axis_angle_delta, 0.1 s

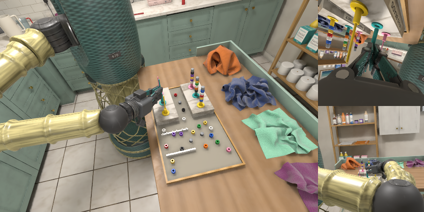R 490 86 936, -47 81 -34, -87 -50 0, 3. Camera 933 -65 1383, -63 21 -75, 43 90 -11

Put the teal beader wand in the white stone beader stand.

position: 0.0 0.0 -0.1; rotation: -0.45 -0.79 -0.43 0.2; gripper: 0.0
